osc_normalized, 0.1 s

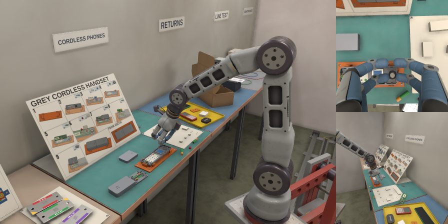R 562 -414 851, 17 -34 -92, -89 -45 0, 9, tips 18 -14 129, 18 11 128, -18 16 130, -18 -14 130. Base. Camera 1078 524 1467, -46 -79 -41, -87 50 2

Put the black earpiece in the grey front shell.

[0.001, 0.012, -0.019, 0.000, 0.000, 0.000, 0.87, 0.000, 0.000, 0.000, 0.000, 0.000, 0.000, 0.000, 0.000, 0.000, 0.000, 0.000, 0.000, 0.000, 0.000, 0.000]
